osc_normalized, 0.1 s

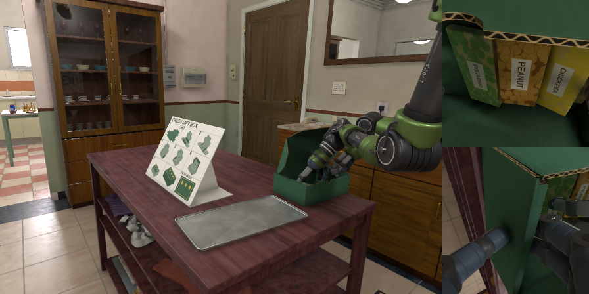R 531 -116 68, 29 51 -81, -18 86 48, 8, tips 0 -14 145, 12 11 147, -12 11 146. L 545 29 48, 37 -6 -93, 4 100 -5, 126, tips 0 72 146, 12 -72 147, -12 -73 147. Base. Camera -118 848 431, 83 -51 -24, -53 -85 1

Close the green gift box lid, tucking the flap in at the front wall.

[0.000, 0.000, 0.000, 0.000, 0.000, 0.000, 1.00, 0.000, 0.000, 0.000, 0.000, 0.000, 0.000, 0.000, 0.000, 0.000, 0.005, 0.003, -0.031, 0.000, 0.000, 0.000, -0.99, 0.000, 0.000, 0.000, 0.000, 0.000, 0.000, 0.000, 0.000, 0.000, 0.000, 0.000, 0.000]
